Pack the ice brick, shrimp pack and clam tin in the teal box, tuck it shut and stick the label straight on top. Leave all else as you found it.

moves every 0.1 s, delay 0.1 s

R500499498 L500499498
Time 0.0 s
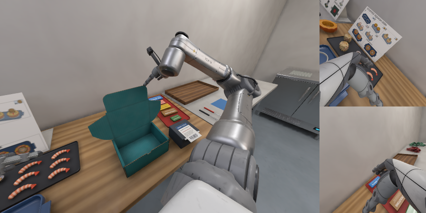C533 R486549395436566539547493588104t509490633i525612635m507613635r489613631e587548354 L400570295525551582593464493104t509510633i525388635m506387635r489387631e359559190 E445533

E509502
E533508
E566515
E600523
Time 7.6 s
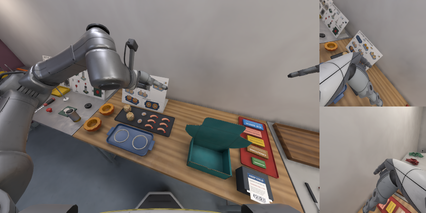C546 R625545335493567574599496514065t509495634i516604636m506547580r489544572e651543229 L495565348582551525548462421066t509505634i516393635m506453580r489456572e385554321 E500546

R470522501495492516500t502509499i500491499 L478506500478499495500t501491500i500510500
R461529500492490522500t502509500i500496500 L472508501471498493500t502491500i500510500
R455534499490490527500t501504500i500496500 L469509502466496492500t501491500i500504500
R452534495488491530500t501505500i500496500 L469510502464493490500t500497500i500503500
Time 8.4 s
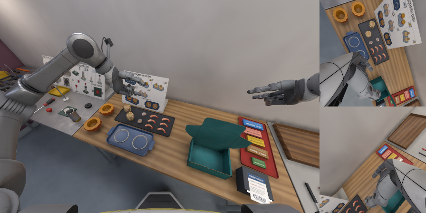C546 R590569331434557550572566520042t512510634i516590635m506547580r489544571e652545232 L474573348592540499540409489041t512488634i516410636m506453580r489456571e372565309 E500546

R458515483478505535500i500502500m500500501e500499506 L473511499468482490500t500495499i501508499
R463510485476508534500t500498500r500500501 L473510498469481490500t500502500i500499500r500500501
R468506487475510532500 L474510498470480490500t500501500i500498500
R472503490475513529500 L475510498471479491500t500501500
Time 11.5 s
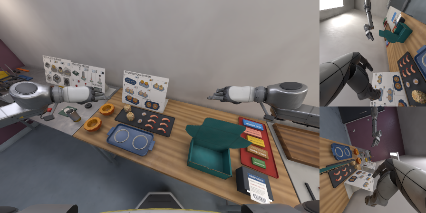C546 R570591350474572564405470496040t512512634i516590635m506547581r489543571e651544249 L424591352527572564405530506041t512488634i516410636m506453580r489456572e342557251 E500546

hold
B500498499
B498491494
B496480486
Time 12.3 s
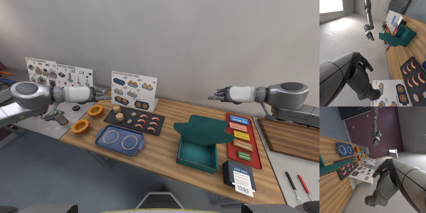C546 R571591350475572564405470497040t512512634i516590635m506547581r489543571e650544251 L426591351527572564405531506041t512488634i516410636m506453580r489456572e341557249 E500546

B487436456
B486435455
B486435455
B487438457
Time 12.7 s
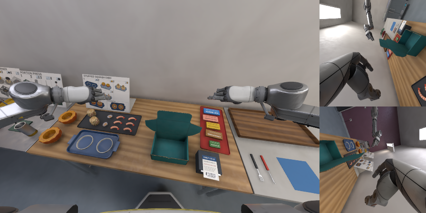C546 R570591350474572564405469496040t512512634i516590635m506547581r489543571e647544252 L424591351527572564405530506041t512488634i516410636m506453580r489456572e338557248 E500546

B488443460
B489450464
B491459471
B494469479
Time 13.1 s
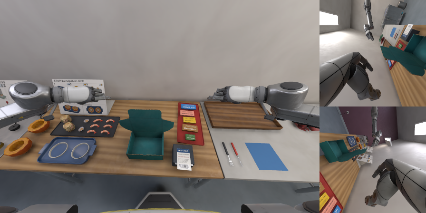C546 R570591350474572564405469496040t512512634i516590635m506547581r489543571e647544252 L424591352526572564405530506041t512488634i516410636m506453580r489456572e338557249 E500546

B497481487
hold
hold
hold
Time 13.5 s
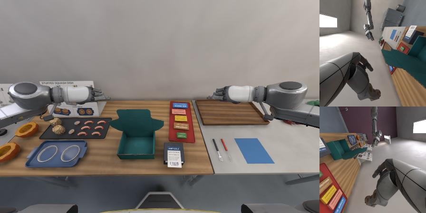C546 R569591351474572564405469496040t512512634i516590635m506547581r489543571e649544250 L423591352526572564405530505041t512488634i516410636m506453580r489456572e340557251 E500546

hold
hold
hold
hold
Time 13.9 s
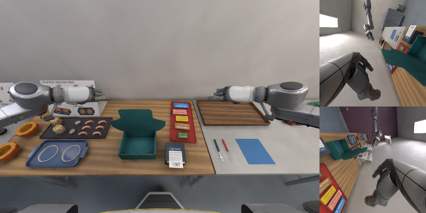C546 R570591350474572564405470496040t512512634i516590635m506547581r489543571e651544249 L425591352527572564405531506041t512488634i516410636m506453580r489456572e342557251 E500546

hold
hold
hold
R499501501499502501500
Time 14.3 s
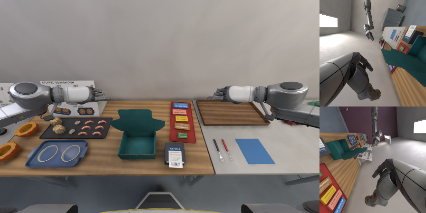C546 R570591351474572564405470496040t512512634i516590635m506547581r489543571e651544249 L425591352527572564405530506041t512488634i516410636m506453580r489456572e342557251 E500546

R498504505497504502500
R497509511495506503500
R495513517493509505500
R493517522491512506500
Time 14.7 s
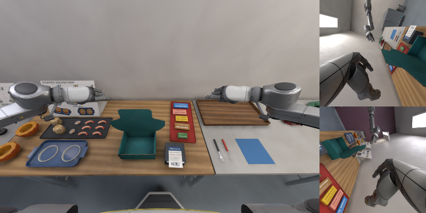C546 R569594354476575562406466505040t512512634i516590635m506547581r489543571e651546253 L424591352527572564405530506041t512488634i516410636m506453580r489456572e342557251 E500546

R491519525490513506500
R491520526489514507500
R491520526489515507500
R491520526489515507500
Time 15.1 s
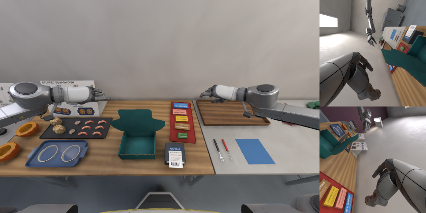C546 R566603365479582554413460528040t512512634i516590635m506547581r489543571e649551263 L425591352527572564405530505041t512488634i516410636m506453580r489456572e342557251 E500546

R492520526490515507500
R492520526490515507500
R492520526489515507500
R492520527489515507500
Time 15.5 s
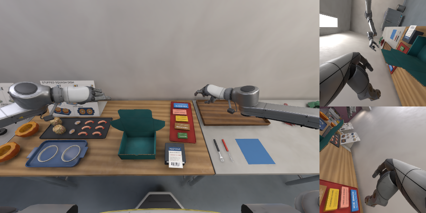C546 R562612376481587544426457552040t512512634i516590635m506547581r489543571e644554275 L425591352527572564405530506041t512488634i516410636m506453580r489456572e342557250 E500546

R492520527489515507500
R492521526489515507500
R492521526489515507500
R493521527489515507500
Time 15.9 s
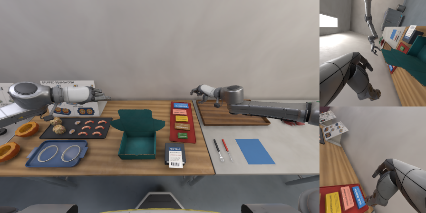C546 R559621387479592533443461572040t512512634i516590635m506547581r489543571e638556288 L425591351527572564405530505041t512488634i516410636m506453580r489456572e342557250 E500546

R493520527490515507500
R492520527490515507500
R492521526489515506500
R493521527489515506500
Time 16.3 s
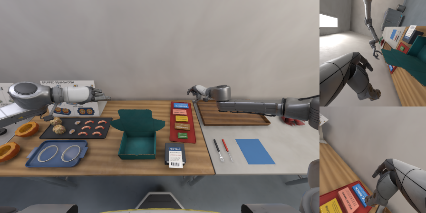C546 R555630399475594523464469588040t512512634i516590635m506547581r489543571e630560299 L425591351527572564405530506041t512488634i516410636m506453580r489456572e342557250 E500546

R493520527489515507500
R493521527489515507500
R493521526490515507500
R493521526490515507500e464502527
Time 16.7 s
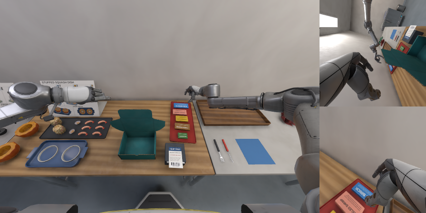C546 R552640410469594513486482597040t512512634i516590635m506547581r489543571e619561310 L425591351527572564405530505041t512488634i516410636m506453580r489456572e342557250 E500546

R493523526489514506500e459501528
R493524523491513505500e459505525
R492529518492511505500e460513520
R493533512495508503500e465522513
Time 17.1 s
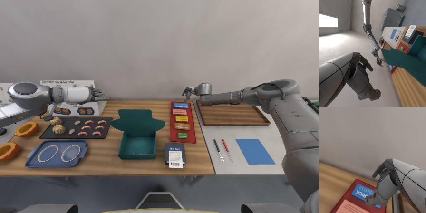C546 R549650420462592506506496600040t512512634i516590635m506547581r489543571e604562320 L425591351527572564405530505041t512488634i516410636m506453580r489456572e342557250 E500546

R495537506497505502500e470529507
R500535501499503500500e477530503
R503528500
R505518499
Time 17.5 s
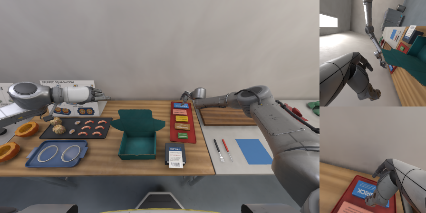C546 R547664423459591504512501599040t512512634i516590635m506547581r489543571e593572324 L425591351527572564405531506041t512488634i516410636m506453580r489456572e343557250 E500546

R505509499
R504503499
hold
hold
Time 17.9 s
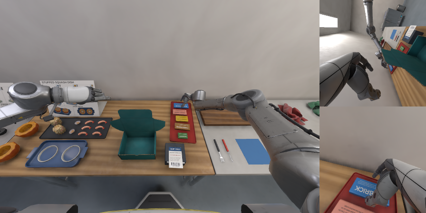C546 R548668424460591504512501599040t512512634i516590635m506547581r489543571e590576324 L425591351527572564405531506041t512488634i516410636m506453580r489456572e342557250 E500546

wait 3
R501499497
R502499496
hold
hold
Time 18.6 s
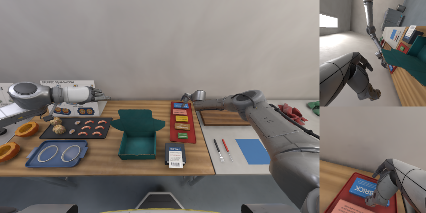C546 R549668424460591504512501599040t512512634i516590635m506547581r489543571e590577324 L425591351527572564405531506041t512488634i516410636m506453580r489456572e342557250 E500546

hold
R501503497
R502506497
R502510497
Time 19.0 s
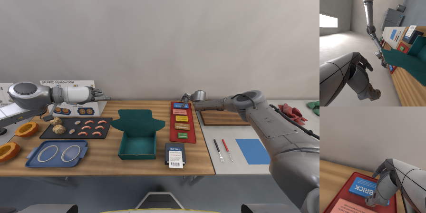C546 R549669424460591504512501599040t512512634i516590635m506547581r489543571e590577324 L425591351527572564405531506041t512488634i516410636m506453580r489456572e342557250 E500546

R501511497
R500511497
R501509498
R500506497
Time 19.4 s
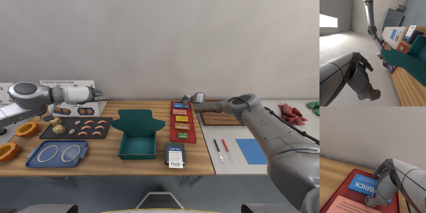C546 R549674423460591504512501599040t512512634i516590635m506547581r489543571e588581323 L425591351527572564405531506041t512488634i516410636m506453580r489456572e342557250 E500546

R501504497
hold
hold
hold
hold
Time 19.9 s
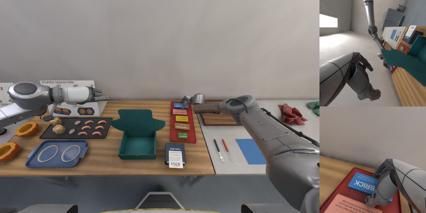C546 R549676423460591504512501599041t512512634i516590635m506547581r489543571e586583323 L425591351527572564405531506041t512488634i516410636m506453580r489456572e342557250 E500546

Rt501503500i500496500
Rt501506500i500495500
Rt502509500i500499500
Rt500507500i500493500m500500499r500500499
Rt501518497i502479497m500500496r500500497
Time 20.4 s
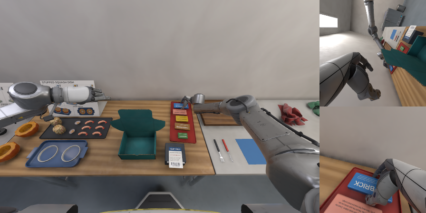C546 R549676423460591504512501599035t513516634i516588635m506547581r489543571e586583323 L425591351527572564405531506041t512488634i516410636m506453580r489456572e342557250 E500546

Rt502529493i504466492r500500497
Rt502532492i504467491m500500497r500500497
Rt503535491i503466490m500500497r500500497
Rt503535491m500500497r500500497
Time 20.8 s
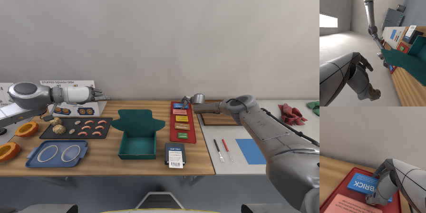C546 R549676423460591504512501599033t513517634i518584635m506547576r489544568e586583323 L425591351527572564405531506041t512488634i516410636m506453580r489456572e342557250 E500546

Rt503534491m500500497r500500497
R501497498t503533492i504467491m500500497r500501497
R501494498t502531493i504469493m500500497r500501497
R501487498t502529493i504471493m500500497r500501497
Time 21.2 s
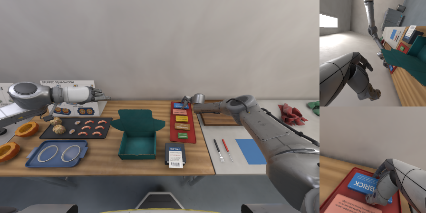C546 R549675423460591504512501599033t513517634i516584635m506547572r489544564e586582323 L425591351527572564405531506041t512488634i516410636m506453580r489456572e342557250 E500546

R501480497t502527494i503473494m501500497
R501471496t502526495i502474495r500501498
R500463496t502525495i502475495m500501498r500502499
R499461491500498501500t502525495
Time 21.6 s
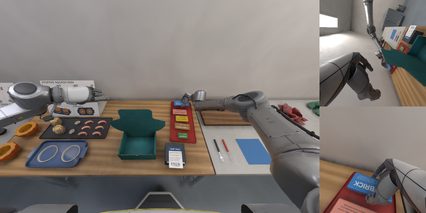C546 R549666423460592505513500599033t513517634i517585636m507547569r489545561e592577323 L425591351527572564405531506041t512488634i516410636m506453580r489456572e342557250 E500546

R497464483499497501500t501524496
R494472472499496500500t501525495i502474494e525475492
R491481461499495500500t502527495i502473494e528485487
R489490451499494501500t502528494i502473494e529495484
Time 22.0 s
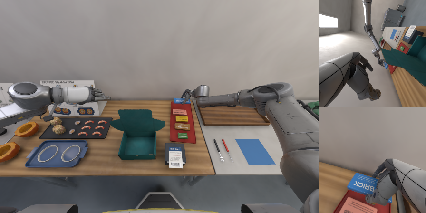C546 R547653416460592503509500600034t513516634i517584635m507548568r489547560e602566321 L425591351527572564405531506041t512488634i516410636m506453580r489456572e342557250 E500546

R487495447500494501500t502528494i503472494e529500480
R486498444500494501500t502528494
R486498444499493501500t502528494
R486499444499493501500t502529494i502472493
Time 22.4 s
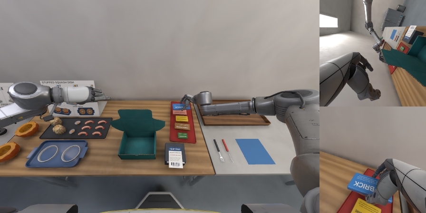C546 R541650394460592501501499600034t513516634i517584636m507548568r489547560e616566312 L425591351527572564405531506041t512488634i516410636m506453580r489456572e342557250 E500546

R486499445499493501500t502529494
R486499444499493500500t502529494e514501486
R486498444499493500500t502529494e512499488
R486499444499493501500t502528494
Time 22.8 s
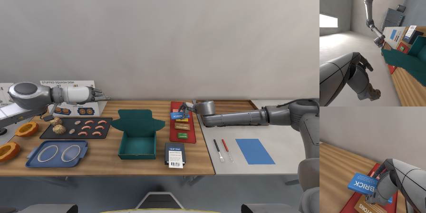C546 R535650372460592497492499600034t513516634i516584635m507548568r489547560e624568304 L425591351527572564405531506041t512488634i516410636m506453580r489456572e342557250 E500546

R486500444498494501500t502528494i504473494
R486500444499494500500t502528494
R486500444499493500500t501528494i503473494e506507490
R485501446499493501500t502528494i502472493e504508492
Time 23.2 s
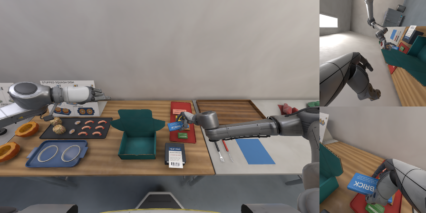C546 R529649349460592494484500599034t513516634i517584636m507548568r489547560e629570297 L425591351527572564405531506041t512488634i516410636m506453580r489456572e342557250 E500546

R483502448499493501500t502529494e501512494
R478502454499495500500t502529493e495518499
R472501464499497500500t502529494e486520508
R462502475t501529494e475524518
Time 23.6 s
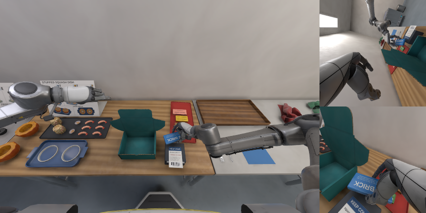C546 R520650330461591490476500597034t513516634i516584635m507548568r489547560e630576294 L425591352527572564405531506041t512488634i516410636m506453580r489456572e342557251 E500546

R453502486t501528494e463526527
R448502494500501500500t501528494i503473494e454528530
R446502498500503500500t501527494e449527530
R446502499500505500500t501527494e445527526
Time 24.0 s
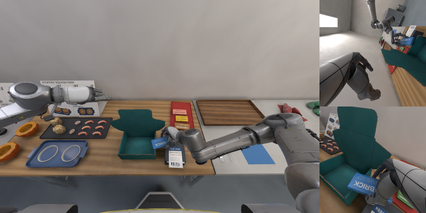C546 R500651325461591490477501597034t513516634i516584635m507548568r489547560e616587304 L425591352527572564405530505041t512488634i516410636m506453580r489456572e342557250 E500546

R448501500500506500500t501527494i503474494e444524522
R451502501501508500500t501527494e444524516
R454502502501511500500t501527494e443525510
R458502503500513500500t501527494e446523506
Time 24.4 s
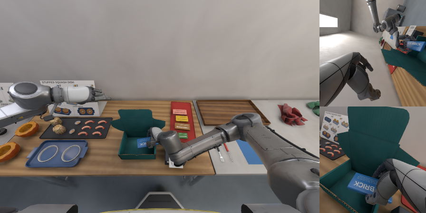C546 R479653326460591494487501599034t513516634i516584635m507548568r489547560e593598313 L425591351527572564405531505041t512488634i516410636m506453580r489456572e343557250 E500546

R463502503500512500500t501527494e451519502
R472502503501510500500t501527494e462514500
R482501502501507501500t501527494e474509499
R491500500t501527494
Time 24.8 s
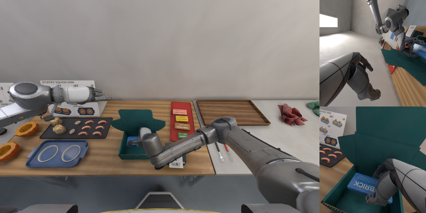C546 R464654328460591500502501600034t513516634i516584635m507548568r489547560e573606315 L425591351527572564405531505041t512488634i516410636m506453580r489456572e343557250 E500546

R497499499t501527494
Rt501527494
Rt501527494
Rt501527494
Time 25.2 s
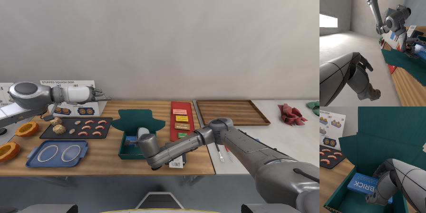C546 R462654328459591501504501600034t513516634i516584635m507548568r489547560e570607314 L425591351527572564405531506041t512488634i516410636m506453580r489456572e343557250 E500546

Rt501527494
Rt501527494
R501498501t501527494
Rt501527494
Rt501527494
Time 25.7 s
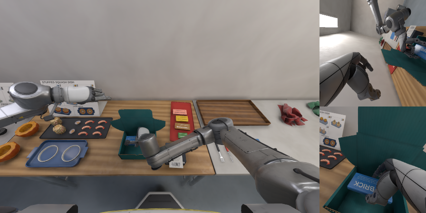C546 R462654329459591501504501600034t513516634i516584635m507548568r489547560e570607315 L425591351527572564405531506041t512488634i516410636m506453580r489456572e343557250 E500546

Rt501527494
R501499499t501527494
R502500499t501527494
R503503500500501500500t501527494
R504509502t501527494
R504519502t501527494
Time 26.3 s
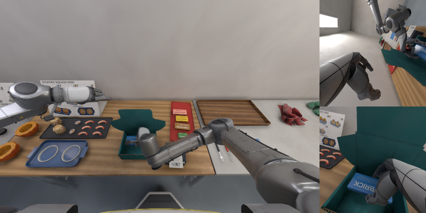C546 R463655329459591501505501600034t513516634i516584635m507548568r489547560e570607314 L425591351527572564405531506041t512488634i516410636m506453580r489456572e343557250 E500546

R504528501t501527494e502509493
R503533499t501527494e500510492
R502532499t501527494e498511491
R502527499t501527494e498511491
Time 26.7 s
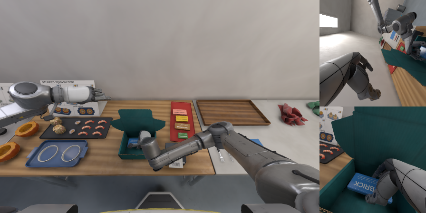C546 R464668330459591501505501600034t513516634i516584635m507548568r489547560e571611311 L425591351527572564405531506041t512488634i516410636m506453580r489456572e343557250 E500546

R502520499t501527494e498508493
R501512499t501527494
R501506498t501527494
Rt501527494
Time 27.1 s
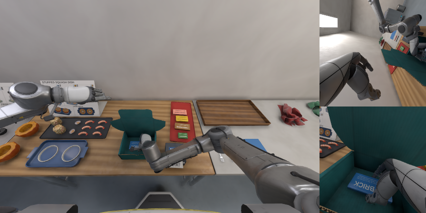C546 R464676330459591501505501600034t513516634i516584635m507548568r489547560e570615308 L425591351527572564405531506041t512488634i516410636m506453580r489456572e343557250 E500546

R501499499t501527494
Rt501527494
Rt501527494
R501499499t500521496i502480496
Rt500507499i501493499
Rt500499500i500501500
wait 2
Rt500499500i500501500
Rt500498500i500502500
Rt499495500i500505500m500499504r500499503
Rt500497500i500503500m500499507r500499506
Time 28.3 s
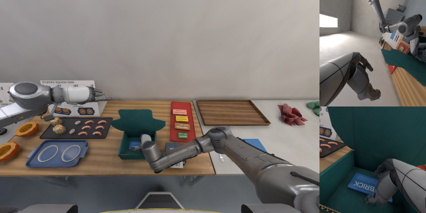C546 R464676330459591501505501600038t512513634i517587635m507548568r489547560e570615308 L425591352527572564405531506041t512488634i516410636m506453580r489456572e343557251 E500546

Rt500499500m500498508r500499506
Rt500501500m500500507r500499505
Rm500500505r500498504
R501498499r500498504
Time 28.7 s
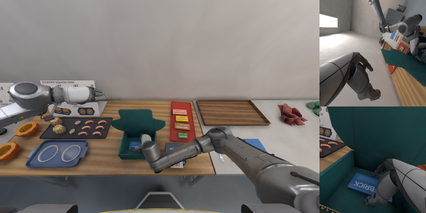C546 R464676330459591501505501600041t512511634i516590635m507546577r489545567e570615308 L425591352527572564405531506041t512488634i516410636m506453580r489456572e343557251 E500546

R501494499
R501487499m500500501
R501476499e500490509
R502467499e501485513
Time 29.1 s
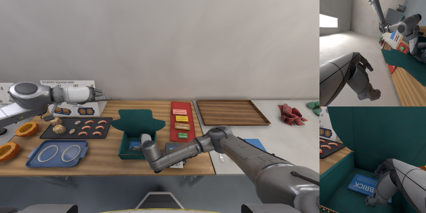C546 R464674330459591501505501600041t512511634i516590635m507547580r489543571e571615308 L425591352527572564405531506041t512488634i516410636m506453580r489456572e343557251 E500546

R506462499500498500500e506482514
R512461498500496499500e513480513
R522465496500493500500e526477511
R533473495500490500500e539474507
